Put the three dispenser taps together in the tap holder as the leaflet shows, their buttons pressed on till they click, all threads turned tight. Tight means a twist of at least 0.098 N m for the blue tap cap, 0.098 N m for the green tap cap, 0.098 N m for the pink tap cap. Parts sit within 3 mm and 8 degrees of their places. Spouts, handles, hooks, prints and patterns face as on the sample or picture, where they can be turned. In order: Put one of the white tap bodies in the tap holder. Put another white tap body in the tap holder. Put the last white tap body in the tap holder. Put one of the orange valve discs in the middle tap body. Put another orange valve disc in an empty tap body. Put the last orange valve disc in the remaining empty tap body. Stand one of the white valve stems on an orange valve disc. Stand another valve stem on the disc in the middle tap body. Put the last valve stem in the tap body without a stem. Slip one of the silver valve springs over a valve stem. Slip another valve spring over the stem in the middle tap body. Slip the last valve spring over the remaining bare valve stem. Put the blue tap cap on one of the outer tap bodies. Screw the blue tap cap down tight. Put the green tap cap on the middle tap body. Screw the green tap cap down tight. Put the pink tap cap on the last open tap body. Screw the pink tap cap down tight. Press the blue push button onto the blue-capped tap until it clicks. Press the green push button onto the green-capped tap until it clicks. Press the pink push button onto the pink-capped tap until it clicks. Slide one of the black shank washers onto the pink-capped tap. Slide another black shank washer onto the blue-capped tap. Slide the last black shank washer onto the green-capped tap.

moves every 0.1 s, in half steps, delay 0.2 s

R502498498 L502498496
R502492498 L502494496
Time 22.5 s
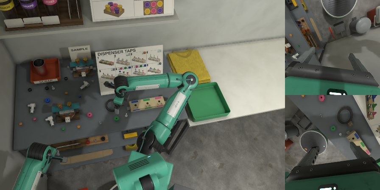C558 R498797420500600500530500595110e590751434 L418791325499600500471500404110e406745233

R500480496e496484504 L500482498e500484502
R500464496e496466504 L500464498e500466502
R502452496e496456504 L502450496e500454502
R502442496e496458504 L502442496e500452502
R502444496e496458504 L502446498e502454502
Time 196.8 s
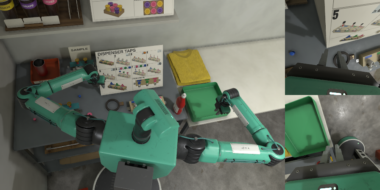C558 R656818426500600500515500401017e685755337 L456834474523596516596480481028e375770404

L391504536514520500500
L393504539514518500500
L395502543516518500500
L396502547516518500500
L398502553514518502500
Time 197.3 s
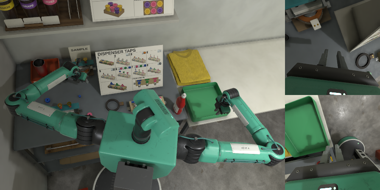C558 R656818426500600500515500401017e685755337 L428835484527593523591483462028e368764392

L401502558514516502500
L406502566514516502500e510510521
L413502575516516502500e516518534
L422502584516516504500e526526553
L439506594514516504500e539534569
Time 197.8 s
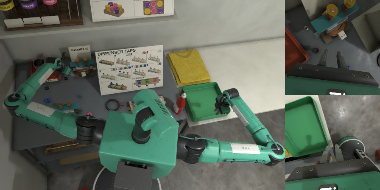C558 R656817426500600500515500401017e685755337 L402836501531590530584489447028e369765395

L457510602514514504500
L478516594512512503500
L495520580512510503500
L506526557510508503500
L508528535506506503500
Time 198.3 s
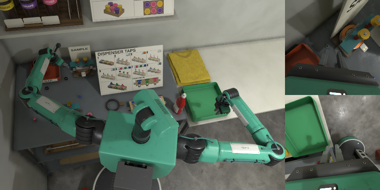C558 R656818426500600500515500401017e685755337 L392840525533587535577496436028e382774414

L506520517504504502500
L503512506
L500506500
L502502498502500500500
hold
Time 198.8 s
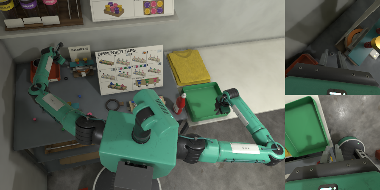C558 R656817426500600500515500401017e685755337 L393845530533587537575499434028e387778419

hold
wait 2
L502498496
hold
L502498496
hold
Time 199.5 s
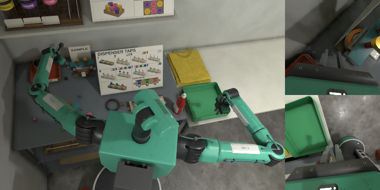C558 R656818426500600500515500401017e685755337 L394845530533587537575500433028e387778419

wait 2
L500506498
L498514496
L499526494
L500530496
L502528498
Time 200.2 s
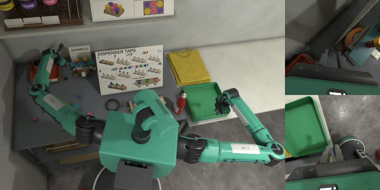C558 R656818426500600500515500401017e685755337 L393848529533587537575500434028e387779419

L500524498
L498518496
L500512496
L500506498
L500502498
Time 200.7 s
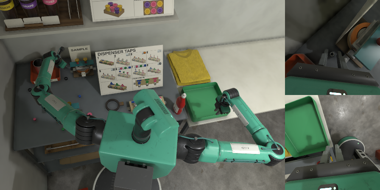C558 R656818426500600500515500401017e685755337 L393855529533587537575500433028e389782420

L500500498
L500498498500500500482
hold
hold
hold
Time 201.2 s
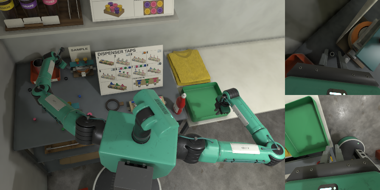C558 R656818426500600500515500401017e685755337 L393855529533587537575500434013e390783420

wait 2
L500486498
L501472494
L496452479500502500500
L494440461500504500500
L499442432500504500500
L512456407500506500500
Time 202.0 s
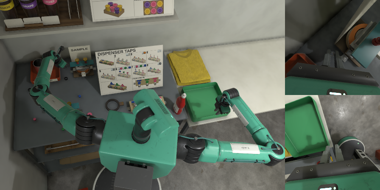C558 R656818426500600500515500401017e685755337 L393849527534587537574500433013e384778415

L531468397500506500500
L549476401500506500500
L566482411500506500500
L577484418500508500500
L586486427500508500500
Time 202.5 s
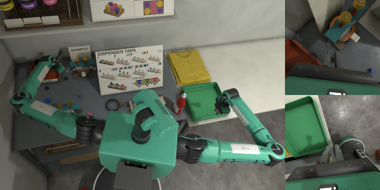C558 R656817425500600500515500401017e685755337 L400839504534587536571501430013e369767394

L590486431500506500500
L595486440500506500500
L599486444500508500500
L600486451500508500500
L602486455500508500500
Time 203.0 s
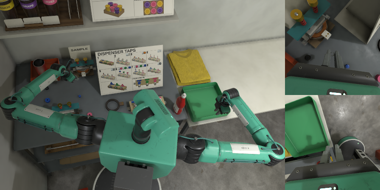C558 R656817426500600500515500401017e685755337 L423836487535587535567502426013e366762387

L603486459502508500500
L605486461502508500500e513518530
L605486463500508500500e518520540
L606486465500508500500
L606488469500508500500
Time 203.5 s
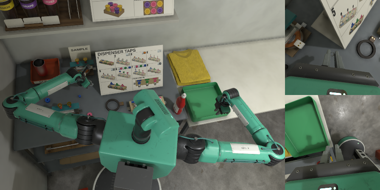C558 R656817426500600500515500401017e685755337 L450832476537587533562504421013e369765393

L606486471500508500500
L606486471502510500500
L608488474502510500500
L607488476502508500500e557540571
L607488478502508500500
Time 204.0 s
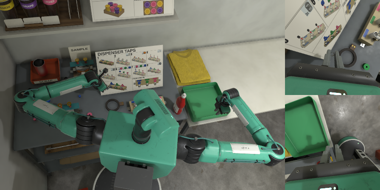C558 R656818426500600500515500401017e685755337 L479829469539587531555505417013e378776407

L607490478502510500500
L607492478500510500500
L607490480502510500500
L607490482502508500500e591530568
L609492482502508500500e596524565
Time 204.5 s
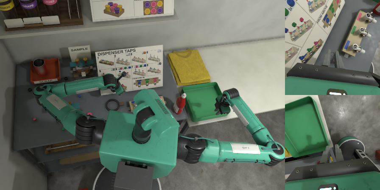C558 R656818426500600500515500401017e685755337 L507827464541587528548506413013e397787426

L609494482502510500500
L608494484502510498500
L606498483502510500500
L606500485504510500500
L604502485504510500500
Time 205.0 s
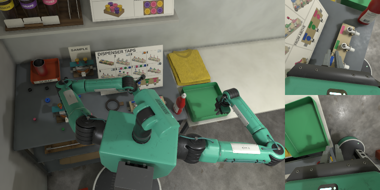C558 R656818426500600500515500401017e685755337 L536826460543586526541507409013e424793440

L594506488502510498500
L578510490502508498500
L557514492502506500500e555504510
L539516494
L521514496500502498500
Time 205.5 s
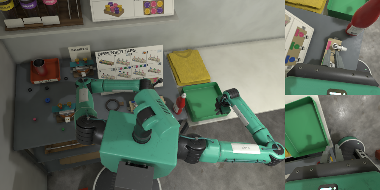C558 R656818426500600500515500401017e685755337 L561828457545586525533510406013e446796446

L508512497500502498500
hold
hold
hold
hold
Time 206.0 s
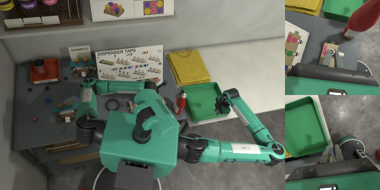C558 R656818426500600500515500401017e685755337 L566831457545586524532510406013e449797445

L496500498
L494500499
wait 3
L500498498
L504500500
L506502503
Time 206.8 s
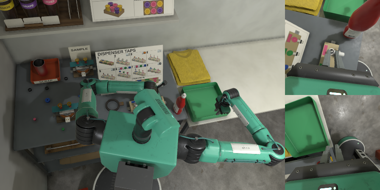C558 R656818426500600500515500401017e685755337 L565831457545586524532510406013e448797445

L506504503
L504506502
L502508502
L500508500
L498508498
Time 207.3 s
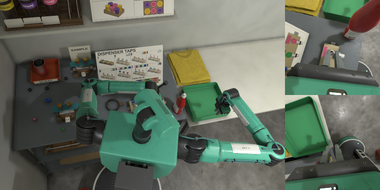C558 R656818426500600500515500401017e685755337 L567833458545586524532510406013e450797445

L498508498
L498508500
L498508500
L498508500
L498508500
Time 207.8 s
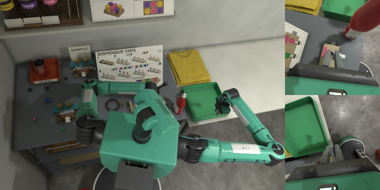C558 R656818426500600500515500401017e685755337 L567836458545586524532510406013e450799445

L498508500
L496508500
L496510500
L498510500
L498508500
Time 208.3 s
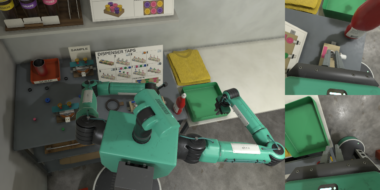C558 R656818426500600500515500401017e685755337 L567838459545586524532510406013e449800444

L498506498
L496506498
hold
L498500500
hold
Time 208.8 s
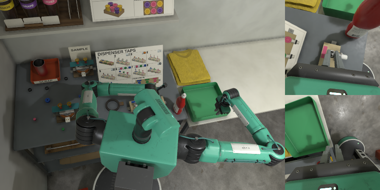C558 R656818426500600500515500401017e685755337 L567841459545586524532510406013e449801443

hold
hold
L498498498500500500508
hold
hold
hold
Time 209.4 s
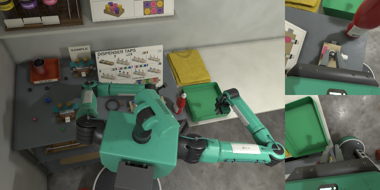C558 R656818426500600500515500401017e685755337 L567841459545586524532510406021e449801443

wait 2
L496486498
L496472498
L488454499500500502500
L472444499500500502527
L440446499498500504500
L407456500495500506500
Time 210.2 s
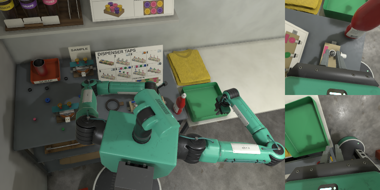C558 R656818426500600500515500401017e685755337 L565833459544586524532510406025e448797445

L387468500495498506500
L383476499497498506500
L385482500497500508500
L385486502495500508500e403468471
L385488502495500508500e401464465
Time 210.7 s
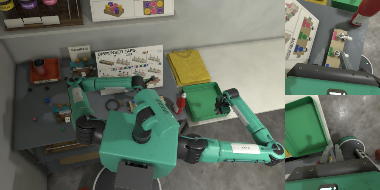C558 R656818426500600500515500401017e685755337 L538825459540589522532509406048e424790442

L383488501495500506500e402468455
L383490499495500506500e405466449
L383492499495498508500
L385490500497498508500
L385492500497498506500
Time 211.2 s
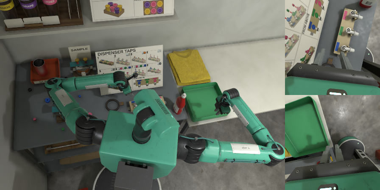C558 R656818426500600500515500401017e685755337 L508822459534592518532507406048e399781430

L385494500495500506500
L385492502495500508500
L385492502495500508500
L385494500495498506500
L385494500497498506500
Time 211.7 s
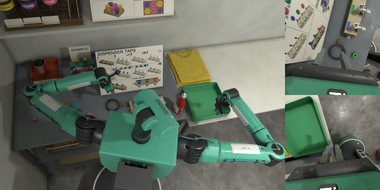C558 R656818426500600500515500401017e685755337 L478820460529595515532505405048e379771410

L385492502497498508500
L385492502497500508500
L385494502497500508500
L385496500495498506500
L387494500495498506500
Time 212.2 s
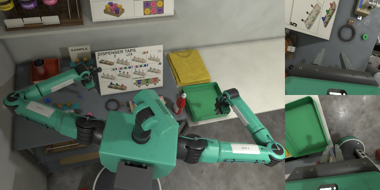C558 R656818426500600500515500401017e685755337 L448818460523596512533504406048e367760390

L399494501497500506500
L415496501497500506500
L434498499
L450498499500498504500
L468498499500500504500
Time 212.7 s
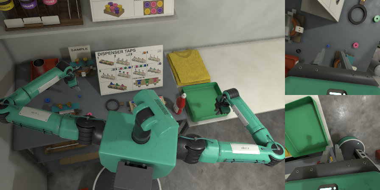C558 R656818426500600500515500401017e685755337 L423818460519598509533502406048e363752377

L482498500
L492498499
hold
hold
hold
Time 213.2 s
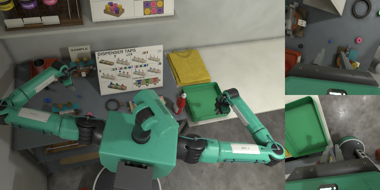C558 R656818426500600500515500401017e685755337 L419818461518598509533503406048e363751376

hold
L502500498
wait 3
B497498498
B488491493
B475482485
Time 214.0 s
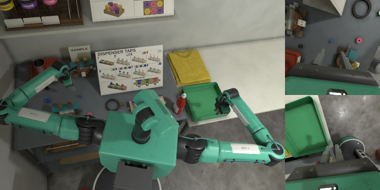C558 R656818425500600500515500401017e685755337 L419818461518598509533503406048e363751376

B463474478
B455469473
B452467472
B454468473
B461473476
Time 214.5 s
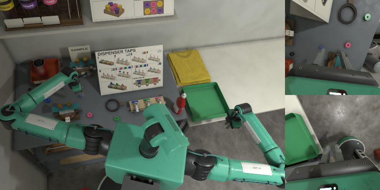C558 R673817392500600500507500400017e695755302 L440817446518598508526503403048e377751367

B471480482
B484489489
hold
hold
hold
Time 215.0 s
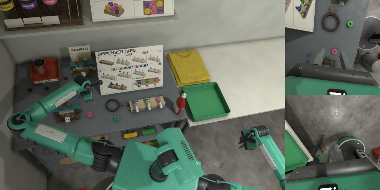C558 R683817370500600500501500400017e700755279 L454817437518598507520503402048e386751361

L500498496
hold
hold
hold
hold
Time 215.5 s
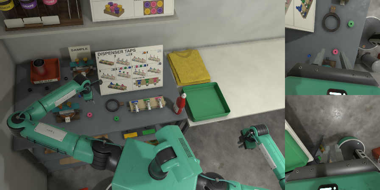C558 R683817371500600500501500400017e700755279 L453818437519598507520503402048e386751361

hold
hold
L482492500500498500500
L463488504500496502500
L441486510498496504500
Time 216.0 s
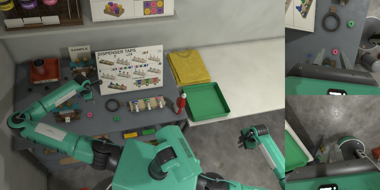C558 R683818371500600500501500400017e700755279 L452817438519598507521503402048e386751360

L426488514498494504500
L407490518498492504500
L395494519497490506500
L391502520497490506500
L391508520497490506500
